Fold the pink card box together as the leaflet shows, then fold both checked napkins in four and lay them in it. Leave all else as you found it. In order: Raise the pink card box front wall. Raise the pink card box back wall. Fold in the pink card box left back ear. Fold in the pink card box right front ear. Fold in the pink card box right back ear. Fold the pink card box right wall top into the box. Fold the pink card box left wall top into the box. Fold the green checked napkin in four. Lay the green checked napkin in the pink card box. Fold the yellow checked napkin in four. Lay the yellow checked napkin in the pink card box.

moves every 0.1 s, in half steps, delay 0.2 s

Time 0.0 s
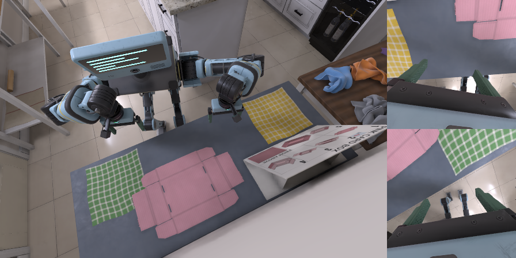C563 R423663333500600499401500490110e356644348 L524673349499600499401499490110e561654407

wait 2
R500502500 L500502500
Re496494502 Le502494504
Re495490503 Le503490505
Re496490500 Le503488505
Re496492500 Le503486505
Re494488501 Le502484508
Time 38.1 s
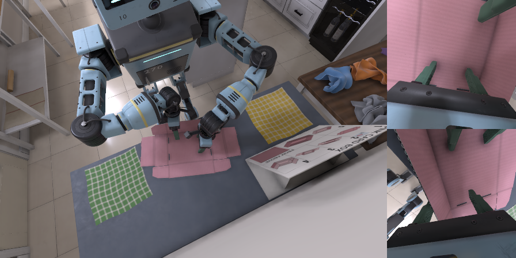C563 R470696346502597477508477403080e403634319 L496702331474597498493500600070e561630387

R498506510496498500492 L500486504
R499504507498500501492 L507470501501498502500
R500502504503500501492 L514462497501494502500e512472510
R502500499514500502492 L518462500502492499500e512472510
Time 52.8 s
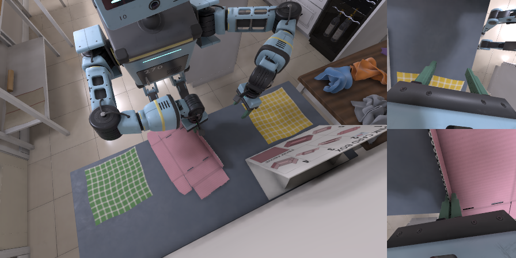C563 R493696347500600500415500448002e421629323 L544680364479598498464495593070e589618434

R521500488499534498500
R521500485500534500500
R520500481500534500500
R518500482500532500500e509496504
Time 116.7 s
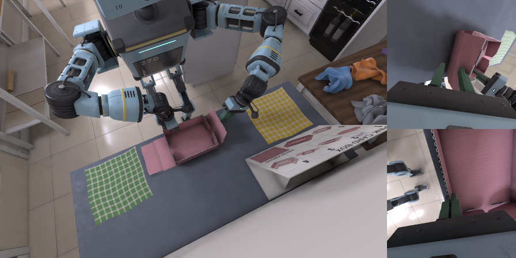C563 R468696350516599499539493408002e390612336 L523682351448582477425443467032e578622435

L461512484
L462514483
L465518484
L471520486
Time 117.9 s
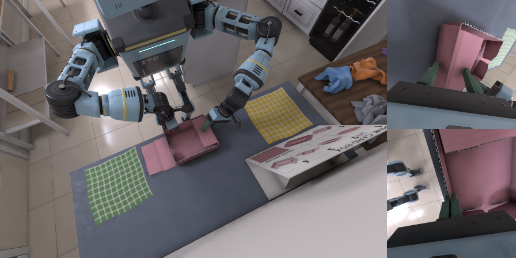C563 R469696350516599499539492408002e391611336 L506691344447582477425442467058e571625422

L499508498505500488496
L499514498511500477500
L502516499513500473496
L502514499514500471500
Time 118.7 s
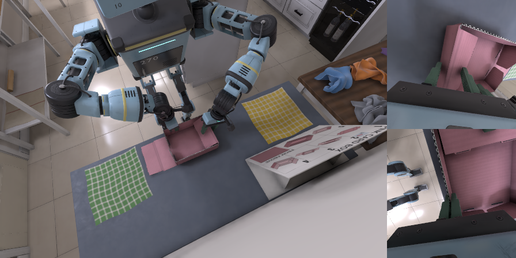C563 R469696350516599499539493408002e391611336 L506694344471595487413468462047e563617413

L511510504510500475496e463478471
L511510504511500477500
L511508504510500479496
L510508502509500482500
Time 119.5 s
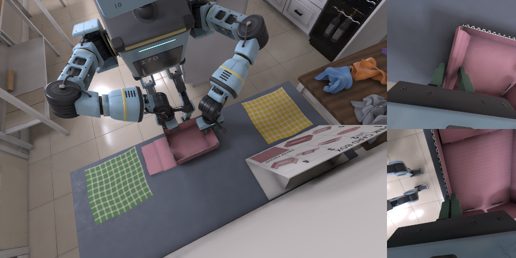C563 R469696350516599499539493408002e391611336 L509697345500600500408500460032e550610402

L504502500502500499496
hold
L504502500500500500496
hold
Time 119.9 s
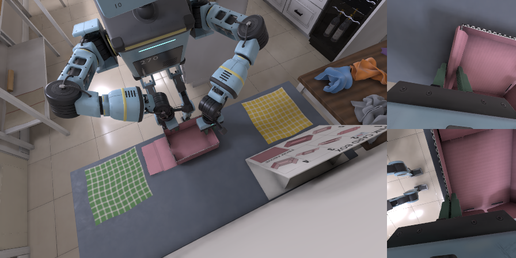C563 R469696350516599499539493408002e391611336 L509697345500600500408500460025e550610402

L504502500500500500496
hold
L504502500502500499496
hold
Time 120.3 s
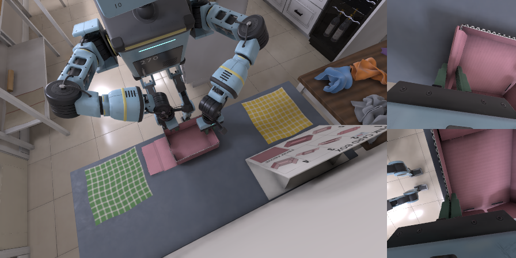C563 R469696350516599499540493408002e391611336 L508697345499600499408499460022e550610402

hold
L504502500501500497490
hold
L504504500503500496490
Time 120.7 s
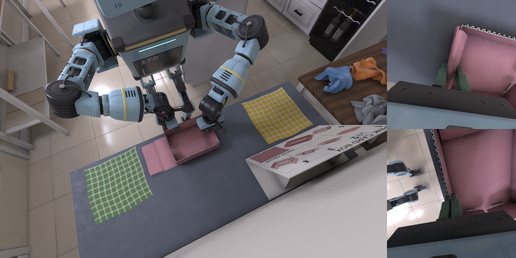C563 R469696350516599499540492408002e391611336 L508697345499600499408499460020e550610402

L504504500503500496491
L504504500503500496491
hold
hold
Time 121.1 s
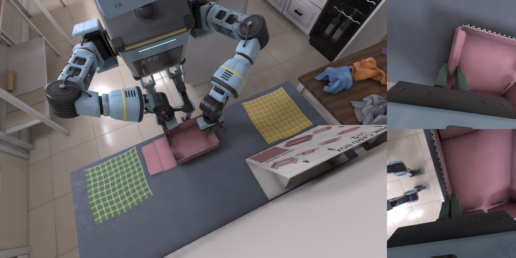C563 R469696350516599499540492408002e391611336 L509697345498600499408498460018e551610403

hold
hold
L502506499503500492516
L502506499505500488518
L502514499506500486500
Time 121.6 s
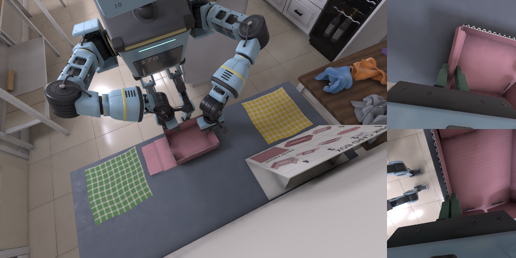C563 R469696350516599499540492408002e391611336 L509697345498600499408498460018e551610403

L502518499506500486500
L503518501505500488500
L503516501504500491500
L502510499504500494500
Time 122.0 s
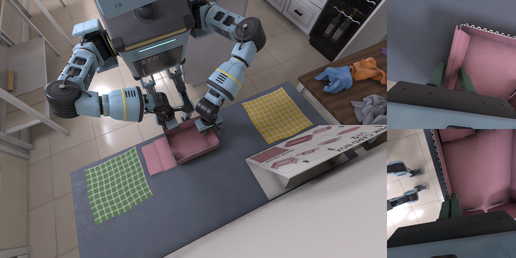C563 R469696350516599499540492408002e391611336 L509699345507600503409507460036e546611400

hold
hold
L503502501500500500479
hold
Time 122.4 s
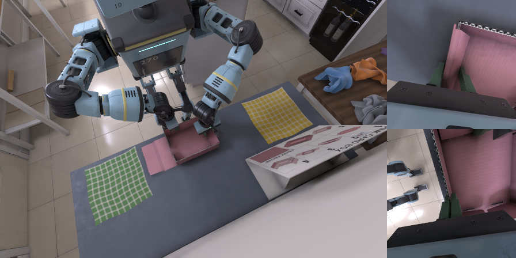C563 R469696350516599499540492408002e391611336 L509701345511599505409512460036e544612398

hold
hold
L497504499501500497491
L497504499501500497491
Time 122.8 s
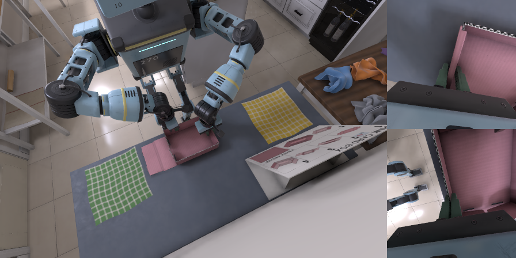C563 R469696350516599499539492408002e391611336 L510701345510599504409510460017e545612399

L496506500503500496493
L496504500500500500494
L496504500499500503494e502494504
L496504502499500503494
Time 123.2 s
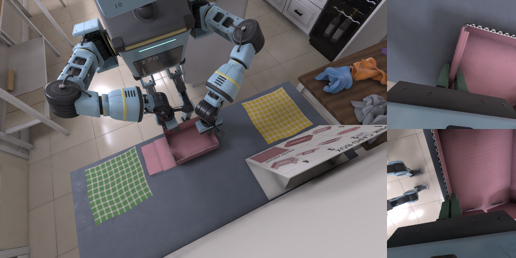C563 R469696350516599499539492408002e391611336 L510700345508600504409509460013e546612399

L496504502499500503495
L498504501499500503495
L497504499499500503500
L497504499499500503500
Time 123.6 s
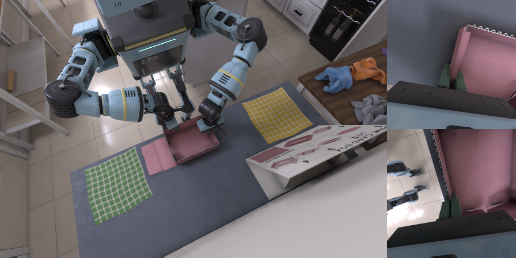C563 R469696350516599499539493408002e391611336 L509700345501600500408501460009e549612401

hold
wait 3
L497504499500500500515
L497502499
L497494499
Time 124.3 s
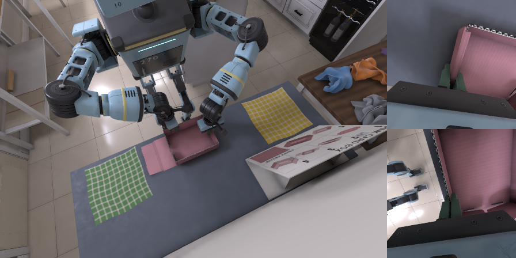C563 R469696350516599499539493408002e391611336 L509700345500600500408500460008e550612402

L499482498
L498460496
L498442496
L499436498e497464508
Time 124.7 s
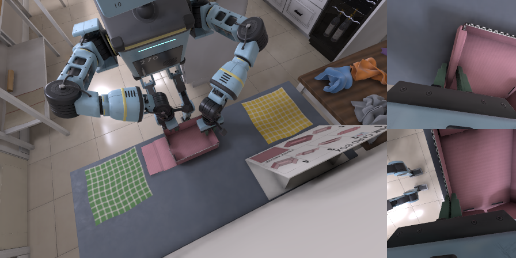C563 R469696350516599499539493408002e391611336 L509699345500600500408500460024e550611402

L498442496
L496466497
hold
L500500500
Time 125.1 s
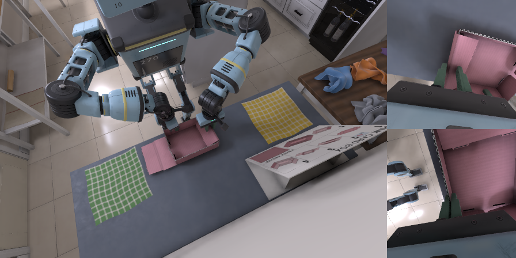C563 R469696350516599499539492408002e391611336 L509687345500600499408500460024e550604404

hold
hold
L500500500501500502508
L499494503504502513500
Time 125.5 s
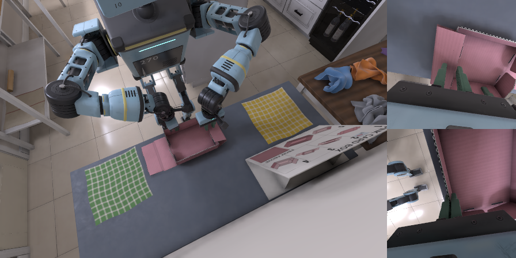C563 R469696350516599499539492408002e391611336 L508684345500600500408500460023e550604404

L499486507509506527510
L503484510511506530500
L502488513512506532508
L502490513510506533500
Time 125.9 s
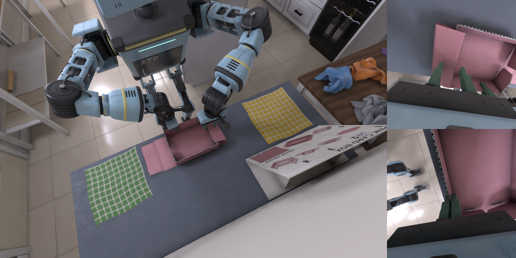C563 R469696350516599499539492408002e391611336 L508683345490599503408492462039e553606406

L505492515510506533508
L507494519512508532500
L509498522512508532507
L510500524509506531500e522532518
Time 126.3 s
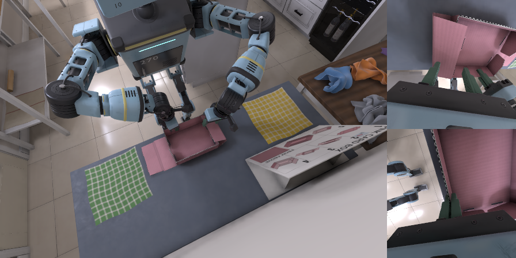C563 R469696350516599499539492408002e391611336 L509680348466593511411472465055e560613410

L512502525509506531508e520530517
L513504527512506532500
L515512526511506530500
L513530518505504520500
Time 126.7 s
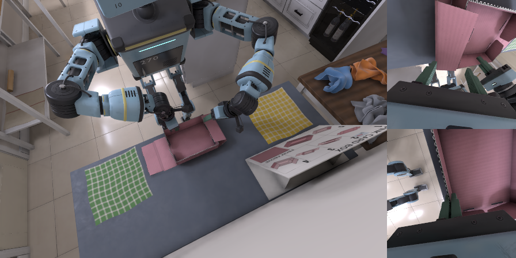C563 R469696350516599499539492408002e391611336 L511680354446582520418454467070e565621414

L506546508502502508496
L489536496
L473518487500500500490
L462510483
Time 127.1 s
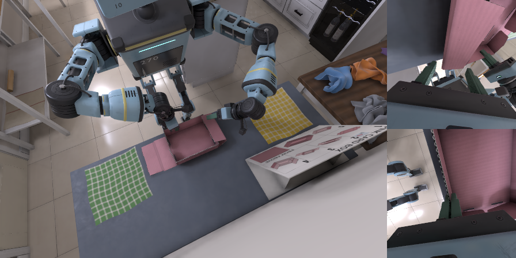C563 R469696350516599499539492408002e391611336 L514684358435571526425443467070e567629417

L462510481503500496495e476496474
L465514484504500489500
L471516487505500487500
L483512493504500491500
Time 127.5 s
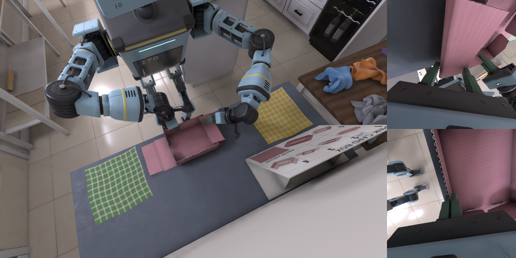C563 R469696350516599499539492408002e391611336 L507689355435571527424444467055e563631412

hold
L499502498
hold
L499502498499500498490
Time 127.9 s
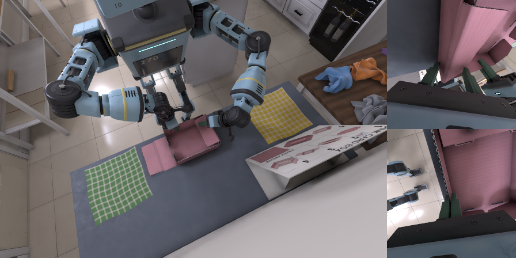C563 R469696350516599499539492408002e391611336 L503691353440575529421450465055e559630408

L498504496505500487491
L496506497512500474491
L499510498514500466500
L502514499514500466490
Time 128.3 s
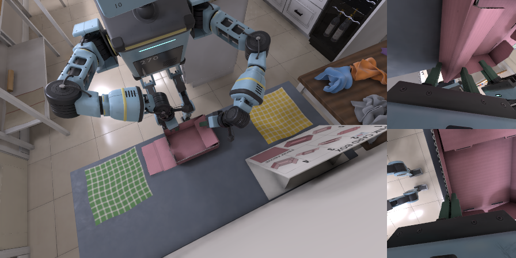C563 R469696350516599499539492408002e391611336 L503691353444577530419454465047e558629407

L504516500514500466500e457478468
L504518500514500466494e456484470
L505518502513500469500e456490470
L507516501512500470500
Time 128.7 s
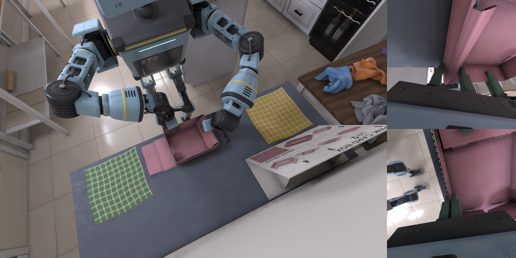C563 R469696350516599499539492408002e391611336 L503693353461584538411477461035e550624400

L510512502513500471500
L511506504510500475483
L508508503506500486500
L503508501
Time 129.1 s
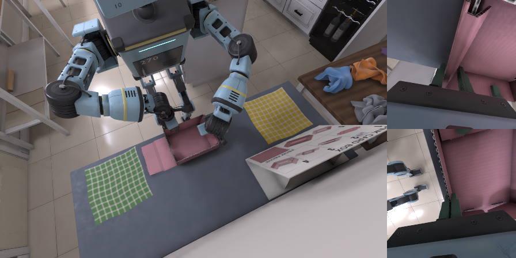C563 R469696350516599499539492408002e391611336 L504697354484586548408505460029e541623394

L500510500501500497492
L501510502501500497492
L498510501501500497494
L498510501503500496494
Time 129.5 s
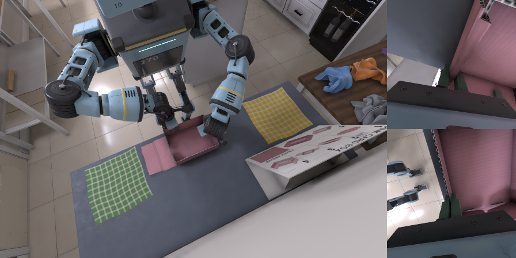C563 R469696350516599499539492408002e391611336 L506697354488586549409511460012e539623394

L498510501501500497494
L498510501500502500500
L498508501499502503500
L498508501497500504500
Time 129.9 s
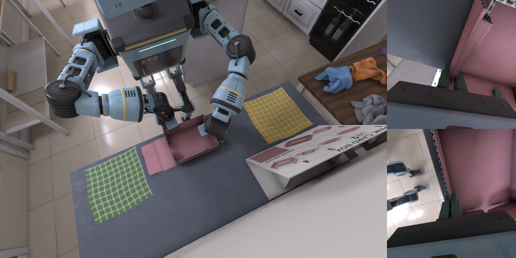C563 R469696350516599499539492408002e391611336 L506697354486586548409508459011e540623394

L498508501498500505500
L498508501498500505500
L498508501498500505500
L498508501499500503500
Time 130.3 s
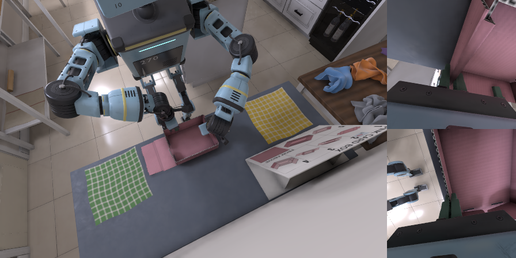C563 R469696350516599499539492408002e391611336 L506697354481587546408501460009e543623396

hold
hold
hold
hold
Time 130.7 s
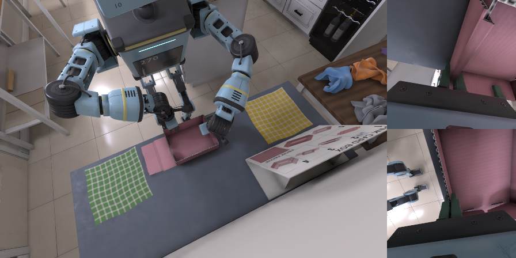C563 R469696350516599499539492408002e391611336 L506697354480587546408500460009e544624396

L498512501
L498516501
L498518501
L499522503
hold
L499522503501498502508
hold
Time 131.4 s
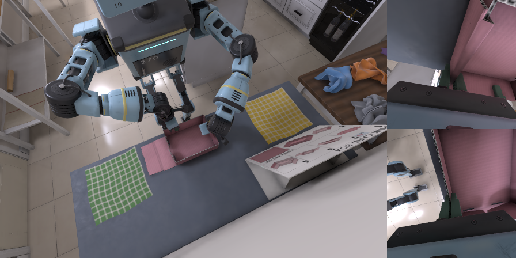C563 R469696350516599498539492408002e391611336 L506697354480587546408500461009e544624396

hold
hold
hold
L498516501
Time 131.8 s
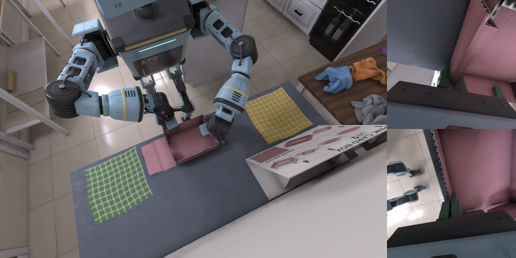C563 R469696350516599498539492408002e391611336 L506699354480587546408500460010e544625396

L498520501
hold
hold
hold
L498516501
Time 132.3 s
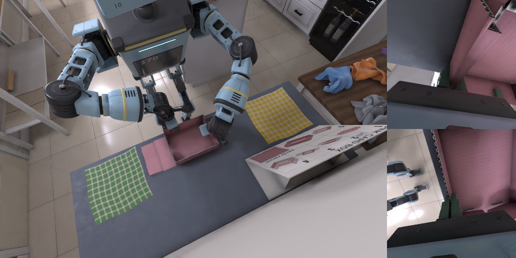C563 R469696350516599498539492408002e391611336 L505700354480587546408500460010e543625396

L498520501e497504499
hold
L498512501500500500508
hold
hold
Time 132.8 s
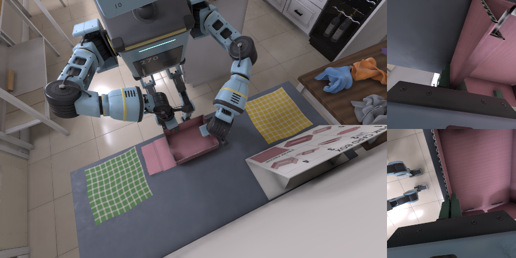C563 R469696350516599498539492408002e391611336 L506701354480587546408500460010e543625395

L499510503
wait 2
L499510503507498505500
L498508501513498507500
L498508501514500506500
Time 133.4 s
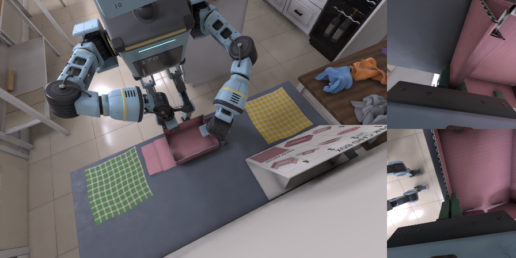C563 R469696350516599499539492408002e391611336 L506701354481587545408500460010e543625395

L500510500515498508500
hold
hold
L500508500508498503515
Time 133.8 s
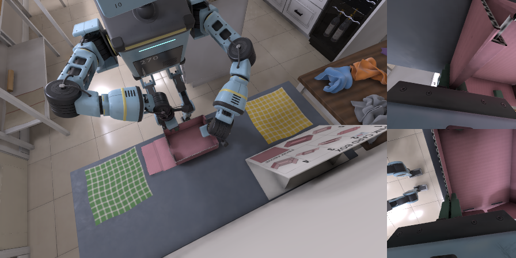C563 R469696350516599498539492408002e391611336 L505701354479585548408499461010e542627395

L500504500503498501516
L498500501498498501500
L499496503495498498515
L499490503488500495500
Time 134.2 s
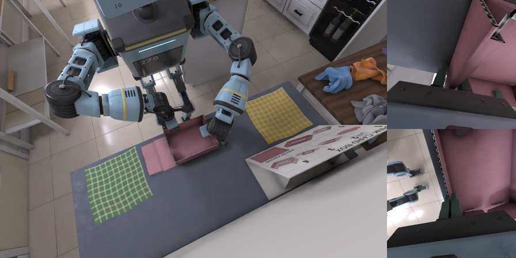C563 R469696350516599498539492408002e391611336 L506701354480586546408500460025e543626395

L500488500486500494500
L500492500491500496500
L500498500
L500500500500500500500
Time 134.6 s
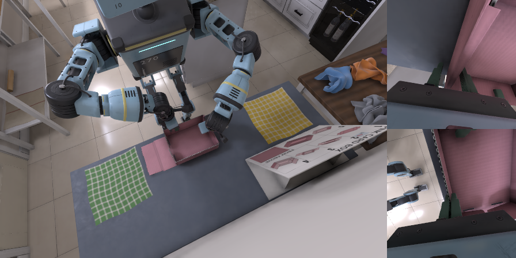C563 R469696350516599499539492408002e391611336 L505699354483591538408500460040e546622397

hold
L502500499498500501492
L504498491491500496500e502484504
L507496483483500493500e502474504
L508496480480500492492
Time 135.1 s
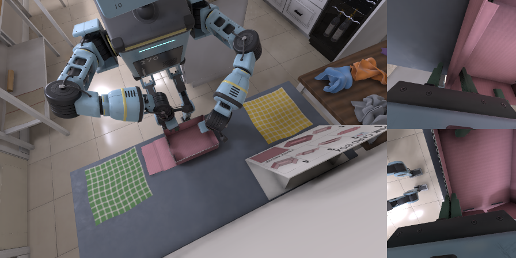C563 R469696350516599499539492408002e391611336 L505699354484592537408500460040e547621398

L507498483483500493500
L504498489491500496492
hold
L502500499500500500493
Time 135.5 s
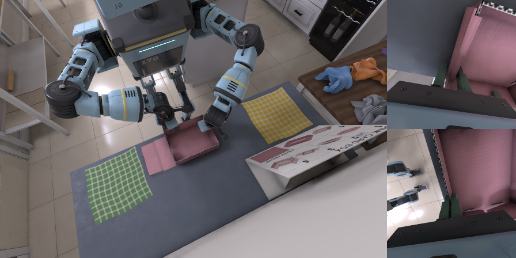C563 R469696350516599499539492408002e391611336 L507698350489596525408500460024e548616399

hold
L499500498500500500496
hold
R498508501501498502514
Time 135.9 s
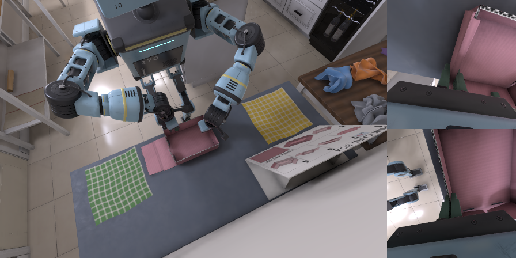C563 R469696350516599499539492408002e391611336 L507698350490597524408500460010e548615399

R498506501501498502513
R500500500500500500519
R500494500 L500500500500500500500
R500490500
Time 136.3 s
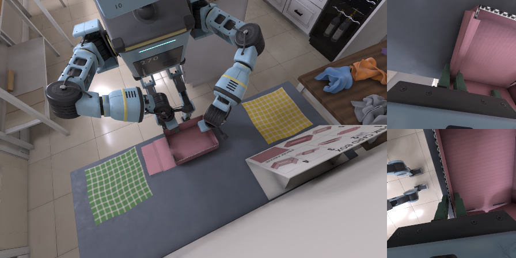C563 R469697350515599499539493408015e391612336 L507698350489597524408500460009e548615399

R497472499
R495454498
R493444499
R488446499503502501500e479472506
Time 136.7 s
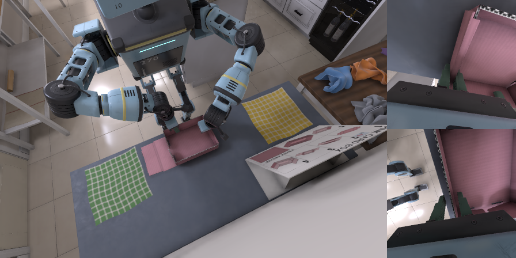C563 R468694350516599499539493408029e390610336 L507698350489597524408500460009e548615399

R476462483508512498503e460482504
R460484464513524498496e443500502
R452496457514528497500e434512502
R452494457514530497497e437512504 L500500500
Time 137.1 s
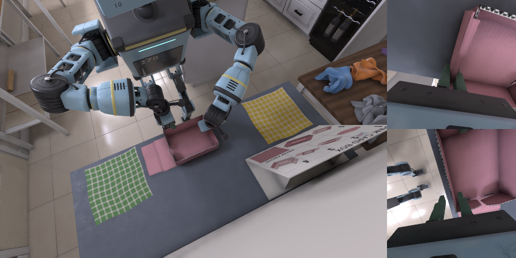C563 R465683349516599501536495407032e384605337 L507698350489597524408500460009e547615399

R454496458514530497500e440516505
R454500458517528498500e447518506
R456502457517528498500e453514508
R457502459514530497495
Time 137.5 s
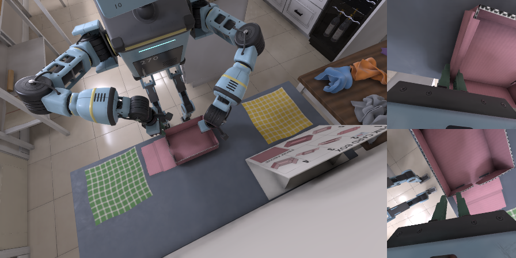C563 R455681339519598507514505401023e370608338 L507698350489597524408500460009e548615399

R458504461514530497500
R461508461514530497500
R463510462514530497500
R464510464515528499496
